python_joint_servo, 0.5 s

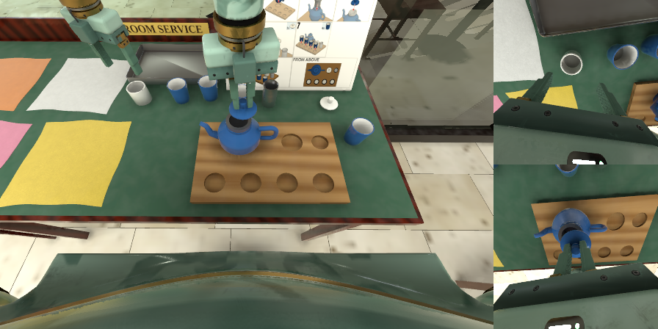R joints 118 11 -97 96 -106 103 -138, 451 8 991, -1 -1 -100, 16 -99 1, 17. L joints 109 39 -99 64 132 -109 39, 620 328 952, -1 1 -100, -35 -94 0, 84. Torso joints 256. Base. Head 0 63. Camera 165 0 1270, 45 0 -89, 0 -100 0
right.servo_j([2.053, 0.190, -1.696, 1.672, -1.850, 1.795, -2.411])
right.gripper.move(0.017)
left.servo_j([1.898, 0.689, -1.728, 1.121, 2.302, -1.900, 0.675])
left.gripper.move(0.084)
torso.move(0.256)
base.move(0.000, 0.000, 0.000)
head.move(-0.001, 1.099)

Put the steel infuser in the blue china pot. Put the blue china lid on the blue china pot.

right.servo_j([2.026, 0.160, -1.705, 1.651, -1.868, 1.763, -2.397])
right.gripper.move(0.012)
left.servo_j([1.822, 0.695, -1.715, 1.113, 2.223, -1.816, 0.625])
